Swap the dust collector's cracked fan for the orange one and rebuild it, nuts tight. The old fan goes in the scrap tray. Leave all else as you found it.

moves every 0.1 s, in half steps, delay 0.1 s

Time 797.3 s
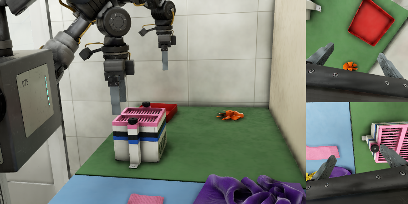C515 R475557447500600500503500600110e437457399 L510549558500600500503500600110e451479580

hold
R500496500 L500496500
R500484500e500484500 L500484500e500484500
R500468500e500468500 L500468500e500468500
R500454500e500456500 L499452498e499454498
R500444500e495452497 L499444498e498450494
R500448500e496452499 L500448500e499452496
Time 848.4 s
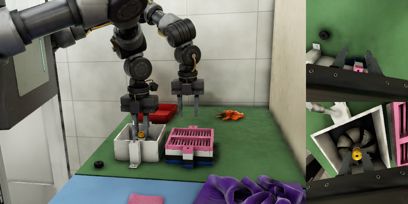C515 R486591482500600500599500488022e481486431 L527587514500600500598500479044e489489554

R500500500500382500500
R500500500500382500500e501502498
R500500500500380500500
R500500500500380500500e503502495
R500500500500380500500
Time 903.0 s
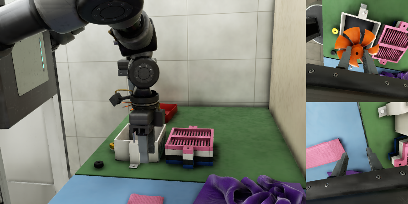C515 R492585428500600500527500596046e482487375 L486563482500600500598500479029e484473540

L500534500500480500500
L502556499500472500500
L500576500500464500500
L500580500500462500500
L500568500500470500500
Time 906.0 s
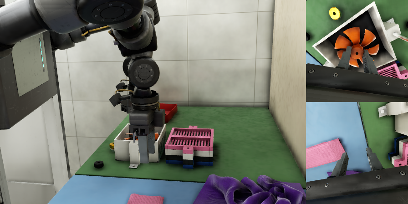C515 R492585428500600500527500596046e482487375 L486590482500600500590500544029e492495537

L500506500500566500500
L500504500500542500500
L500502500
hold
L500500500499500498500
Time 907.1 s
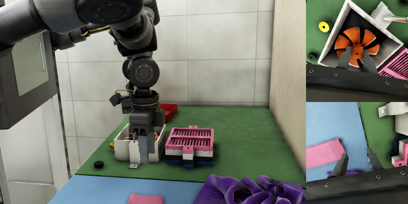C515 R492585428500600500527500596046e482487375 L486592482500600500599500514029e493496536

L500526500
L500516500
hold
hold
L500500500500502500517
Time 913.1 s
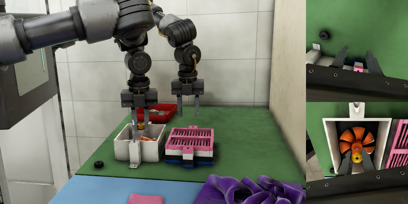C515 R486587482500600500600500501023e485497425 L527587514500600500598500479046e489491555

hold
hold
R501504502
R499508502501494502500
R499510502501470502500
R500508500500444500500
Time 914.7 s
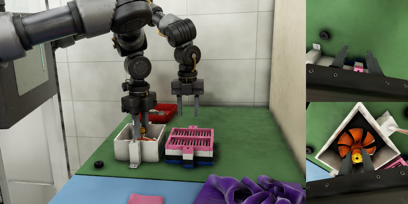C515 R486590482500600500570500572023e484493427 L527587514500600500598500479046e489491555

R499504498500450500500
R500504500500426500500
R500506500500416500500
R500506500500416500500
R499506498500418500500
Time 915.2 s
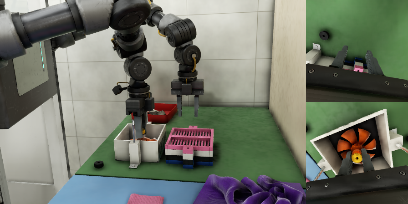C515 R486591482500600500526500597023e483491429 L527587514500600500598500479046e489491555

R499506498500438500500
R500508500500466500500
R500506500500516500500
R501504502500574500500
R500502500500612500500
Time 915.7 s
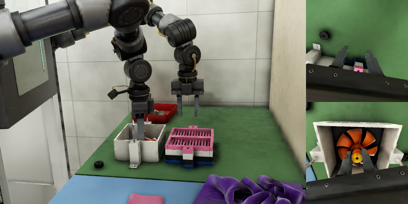C515 R486593482500600500502500600023e482489430 L527587514500600500598500479046e489491555

R500502500500626500500
R500502500500628500500
R500502500500630500500
R500502500500630500500
R500502500500630500500
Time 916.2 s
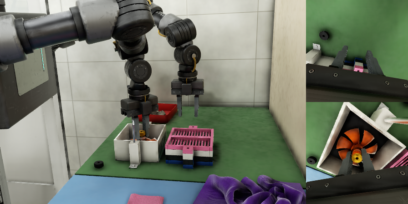C515 R486593482500600500589500545023e485497427 L527587514500600500598500479046e489491555

R500502500500628500500e502512499
R500502500500628500500e500502500
R500502500500630500500e499496502
R500502500500630500500
R500502500500628500500e500498500
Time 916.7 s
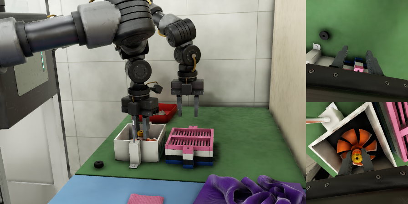C515 R486593482500600500580500440023e486500426 L527587514500600500598500479046e489491555

R500502500500630500500e500500500
R500502500500628500500e499496502
R500502500500628500500e501504498
R499502498501628502500e499498502
R499502498501628502500e501506498
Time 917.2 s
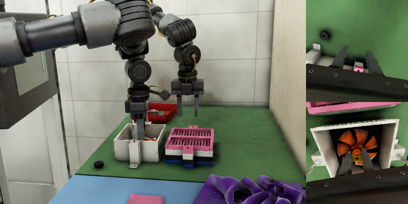C515 R486593482500600500482500402023e486500426 L527587514500600500598500479046e489491555

R499502498500630500500e500502500
R499502498500628500500e501504498
R500502500500628500500e500500500
R500502500501628502500e500502500
R500502500501628502500e500500500
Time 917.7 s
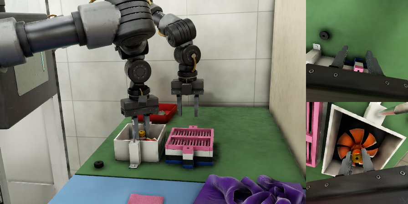C515 R486593482500600500404500473023e486500425 L527587514500600500598500479046e489491555

R498502501500628500500e501502498
R498502501500628500500
R498502501501630502500e501506498
R498502501501604502500
R500502500500554500500
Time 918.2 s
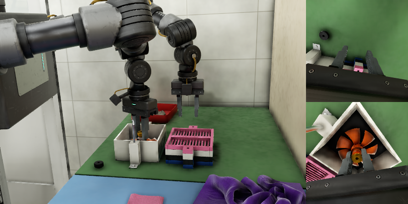C515 R486593482500600500432500573023e486501425 L527587514500600500598500479046e489491555

R500502500500516500500
hold
hold
R500502500500492500510e497490505
R500502500500476500509e497490505
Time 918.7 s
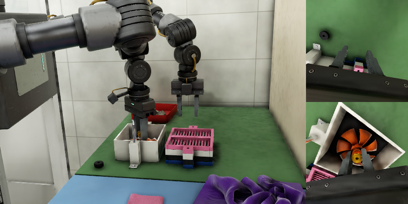C515 R486593482500600500443500582023e486502425 L527587514500600500598500479046e489491555

R500500500500436500500
R501498502500398500500
R502498499500378500500e492468508
R500498500500374500500
R500496500500372500500
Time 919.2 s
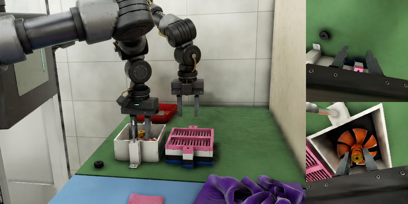C515 R486593482500600500403500525032e485497427 L527587514500600500598500479046e489491555

R500496500500370500500e487464514
R500498500500372500500
R500498500500372500500
R500498500502372499500e493484506
R500498500502372499500
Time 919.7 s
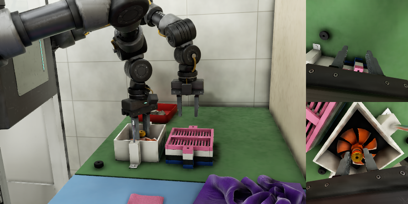C515 R486592482500600500435499424032e482489430 L527587514500600500598500479046e489491555

R500498500502372499500e499496498
R500498500500372500500e500498500
R500498500500374500500e501502498
R500498500499372498500e500500500
R500498500500372500500e500500500
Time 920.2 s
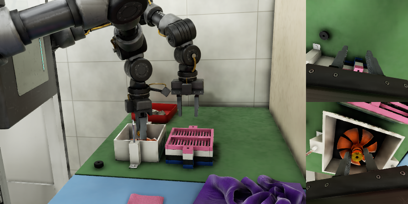C515 R486592482500600500550500413032e481487430 L527587514500600500598500479046e489491555

R500496500500372500500e499496498
R500496500500372500500
R500498500502372499500e499498498
R500498500500370500500e501500498
R500498500500372500500e503504495
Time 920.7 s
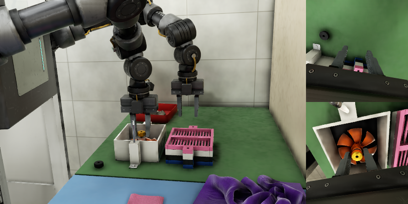C515 R486591482500600500600500495032e481486431 L527587514500600500598500479046e489491555

R500498500500372500500
R500498500500372500500e499496498 L500500500
R500496500500370500500
R500498500500380500500e501500498
R499500498500422500500
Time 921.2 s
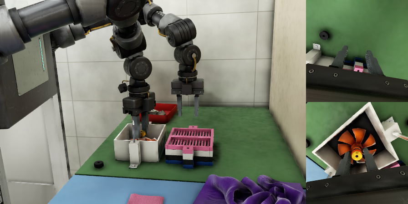C515 R486591482500600500549500587032e481485431 L527587514500600500598500479046e489491555

R500500500500468500500
R500500500500494500500
hold
hold
R500500500500508500468
R499500498500522500500
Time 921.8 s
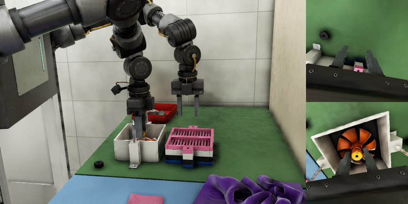C515 R486591482500600500526500596032e481485431 L527587514500600500598500479046e489491555

R499500498500562500500
R500500500500600500500
R500500500500624500500
R500500500500626500500
R500500500500628500500
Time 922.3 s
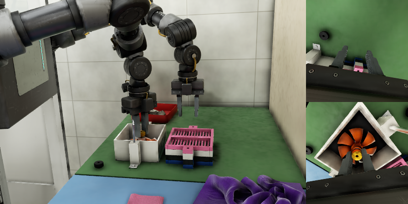C515 R486591482500600500584500555023e483492428 L527587514500600500598500479046e489491555

R500500500500628500500
R499500498500628500500
R499500498500628500500
R499500498500628500500e504512493
R499500498500628500500e501504498
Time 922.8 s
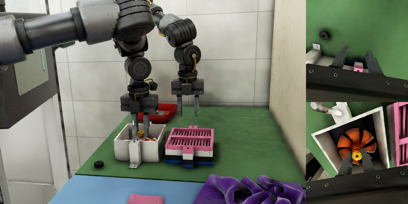C515 R486591482500600500591500459023e486498426 L527587514500600500598500479046e489491555

R499500498500628500500e499494498
R498500501500628500500e500500500
R498500501500628500500e499496502
R498500501501630502500e500500500
R498500501501628502500e499496502
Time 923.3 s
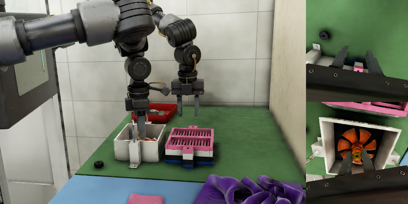C515 R486591482500600500504500400023e486498426 L527587514500600500598500479046e489491555

R498500501500630500500e500502500
R498500501500628500500e500502500
R498500501500628500500e500502500
R500500500500628500500e500500500
R500500500500628500500e500500500
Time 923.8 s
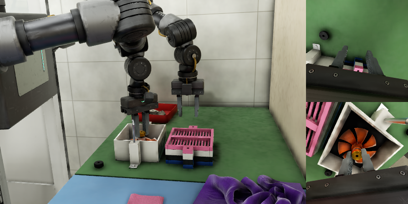C515 R486591482500600500412500452022e486498426 L527587514500600500598500479046e489491555

R500500500500628500500e500500500
R500500500500628500500e500498500
R500500500500628500500
R500500500500620500500
R500500500501580502500
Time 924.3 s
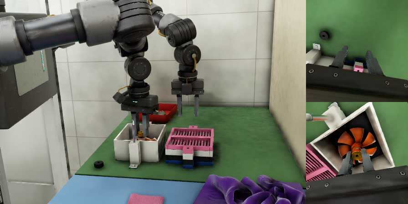C515 R486591482500600500418500557022e486499426 L527587514500600500598500479046e489491555

hold
R500500500500506500500
hold
hold
hold
R500500500500492500510e498488501
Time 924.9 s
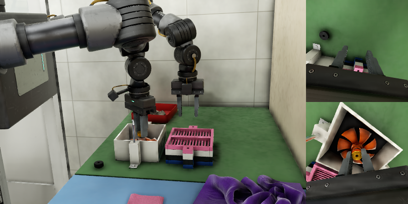C515 R486591482500600500443500582022e486502425 L527587514500600500598500479046e489491555

R500500500500478500500e498488501
R500500500500438500500
R500500500500400500500
R500500500500378500500e493470506
R500500500500374500500
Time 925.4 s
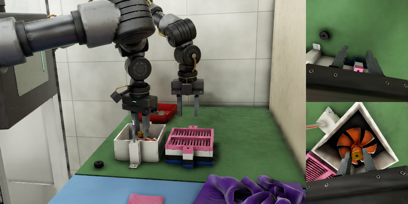C515 R486591482500600500411500545032e485497426 L527587514500600500598500479046e489491555

R500498500500372500500
R498498501502372499500e490468509
R500500500500372500500
R499500498500372500500
R500500500500372500500e487468512
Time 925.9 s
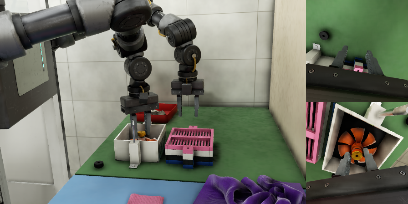C515 R486591482500600500420500440032e483490429 L527587514500600500598500479046e489491555

R500498500500372500500
R500498500500372500500e493486506
R500500500500372500500e501500498
R500500500502372499500
R500500500502372499500e500498500
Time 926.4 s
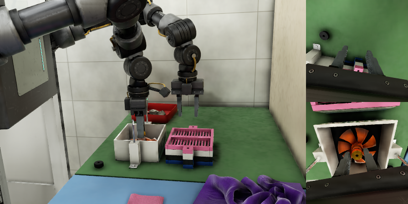C515 R486591482500600500508500400032e481486430 L527587514500600500598500479046e489491555

R500500500500372500500e499498498
R500500500500374500500e501504498
R500500500500372500500e498496501
R500500500500372500500e501502498
R500500500500372500500e501502498
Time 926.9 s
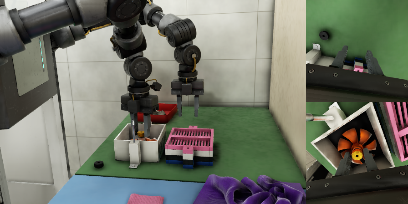C515 R486591482500600500593500463032e481486431 L527587514500600500598500479046e489491555

R500500500500372500500e501502498
R500500500500372500500e501502498
R500500500500372500500
R500500500500372500500e500498500
R499498498500380500500
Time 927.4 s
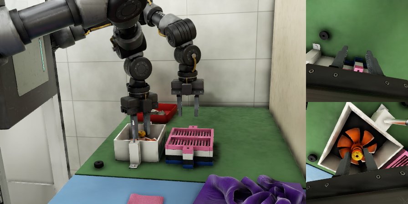C515 R486591482500600500567500574032e481485431 L527587514500600500598500479046e489491555

R500500500502422499500
R500500500500466500500
hold
R500500500500500500500
hold
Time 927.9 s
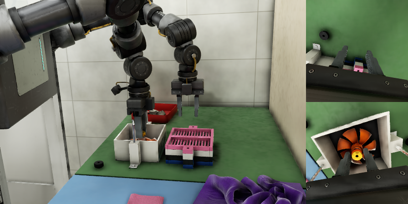C515 R486591482500600500526500597032e480484431 L527587514500600500598500479046e489491555

hold
R500500500500508500468
R500500500500522500500
R500500500500562500500
R500500500500600500500
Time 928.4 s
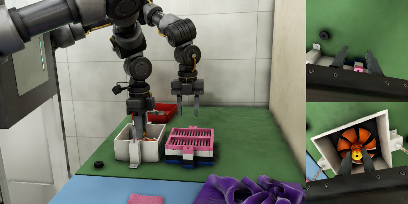C515 R486591482500600500537500593024e481486430 L527587514500600500598500479046e489491555

R500500500500622500500
R500500500500628500500
R500500500500628500500
R500500500500628500500
R500500500500630500500
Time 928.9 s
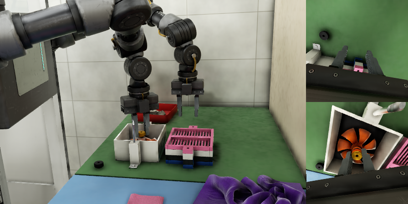C515 R486591482500600500599500514024e484494427 L527587514500600500598500479046e489491555

R500500500500630500500
R500500500500628500500e506520492
R500500500500628500500e503508495
R500500500500628500500e500500500
R500500500500628500500e501498496
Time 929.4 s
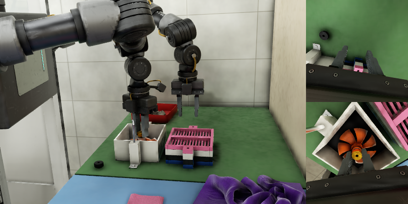C515 R486591482500600500565500424024e486498426 L527587514500600500598500479046e489491555

R500500500500628500500e501504498
R500500500500628500500e500500500
R500500500500628500500e501502498
R500500500500628500500e499494498
R500500500500628500500e500502500
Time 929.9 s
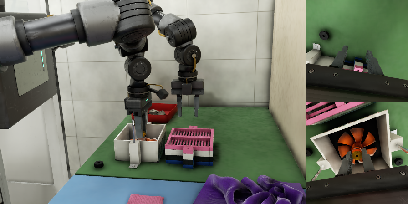C515 R486591482500600500460500408024e486499426 L527587514500600500598500479046e489491555

R500500500500628500500e499494498
R500500500500628500500e501502498
R500500500500628500500e499496502
R500500500500628500500
R500500500500628500500e500500500
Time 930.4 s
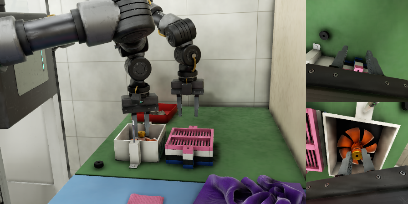C515 R486591482500600500400500495024e486498426 L527587514500600500598500479046e489491555

R500500500500628500500e501504498
R500500500500620500500
R500500500500578500500
R500500500500534500500
hold
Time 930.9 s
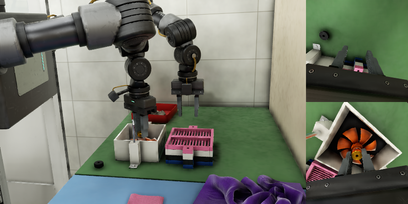C515 R486591482500600500442500582024e486501425 L527587514500600500598500479046e489491555

hold
R500500500500492500510
R500500500500476500508e498488501
R500500500500438500500
R500500500500400500500
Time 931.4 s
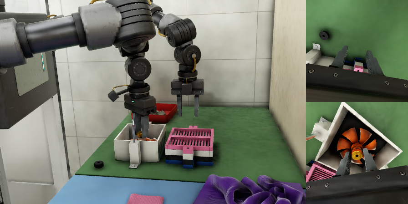C515 R486591482500600500438500579032e486501425 L527587514500600500598500479046e489491555

R500500500500380500500e492470508
R500500500500372500500
R500498500500372500500
R500498500500370500500e489468513
R498500501500372500500
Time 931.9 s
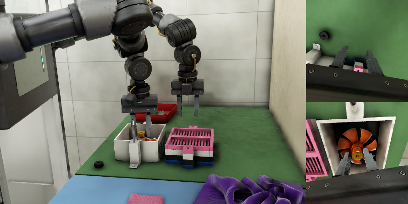C515 R486591482500600500402500480032e484492428 L527587514500600500598500479046e489491555

R500500500500372500500
R499500498500372500500e485468514
R499500498502372499500e490476509
R500500500502372499500e495486504
R500500500500372500500e501502498
